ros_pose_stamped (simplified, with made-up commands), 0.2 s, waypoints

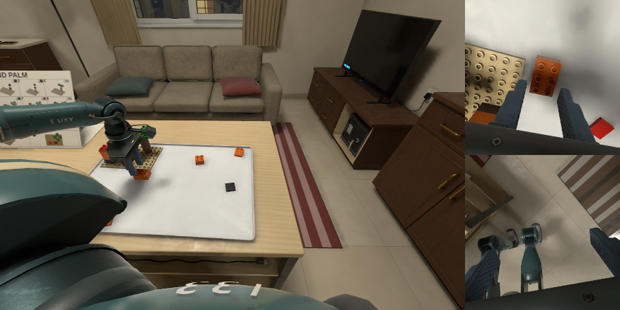R 392 -279 273, 0 0 -100, 0 -100 0, 110. L 320 552 50, 0 0 -100, -88 -48 0, 39. Base. Head 31 41. Camera 102 43 494, 65 39 -66, 51 -86 0
right_pose: {position: {x: 0.3915, y: -0.2785, z: 0.2729}, orientation: {x: -1.000, y: 0.000, z: 0.000, w: 0.000}}
right_gripper: {position: 0.1100}
left_pose: {position: {x: 0.3199, y: 0.5520, z: 0.0497}, orientation: {x: -0.860, y: 0.511, z: 0.000, w: 0.002}}
left_gripper: {position: 0.0387}
base: {forward: 0.0000, left: 0.0000, turn_left: 0.000}
head: {pan: 0.541, tilt: 0.717}

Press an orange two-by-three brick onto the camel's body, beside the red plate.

right_pose: {position: {x: 0.3915, y: -0.2786, z: 0.2726}, orientation: {x: -1.000, y: 0.000, z: 0.000, w: 0.000}}
left_pose: {position: {x: 0.3205, y: 0.5507, z: 0.0455}, orientation: {x: -0.859, y: 0.511, z: -0.002, w: 0.001}}
base: {forward: -0.0002, left: -0.0001, turn_left: 0.000}
head: {pan: 0.539, tilt: 0.717}
